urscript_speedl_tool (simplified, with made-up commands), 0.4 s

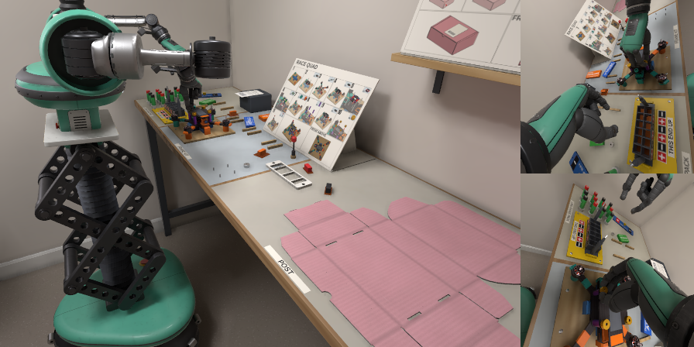R -282 403 1315, 1 100 0, -7 0 100, 7, tips 15 35 123, 23 58 124, 6 57 124, -10 42 56, -21 41 51. L -361 309 1522, 1 100 0, -92 1 39, 21, tips 15 -22 125, 16 -72 125, 6 -44 75, -10 -40 66, -21 -39 60. Base. Camera 494, 0 47 88, 100 1 0

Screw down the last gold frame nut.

right: speedl(in_tool([0.000, -0.001, -0.001, 0.00, 0.01, 1.83]), a=5)
right: rq_move(255)
right: set_thumb([0.000, 0.000, 0.000])
right: set_index([0.000, 0.000, 0.000])
right: set_middle([0.000, 0.000, 0.000])
right: set_ring([0.000, 0.000, 0.000])
right: set_little([0.000, 0.000, 0.000])
left: speedl(in_tool([0.000, 0.000, 0.000, 0.00, 0.00, 0.00]), a=5)
left: rq_move(200)
left: set_thumb([0.000, 0.000, 0.000])
left: set_index([0.000, 0.000, 0.000])
left: set_middle([0.000, 0.000, 0.000])
left: set_ring([0.000, 0.000, 0.000])
left: set_little([0.000, 0.000, 0.000])
set_base([0.000, 0.000, 0.000])
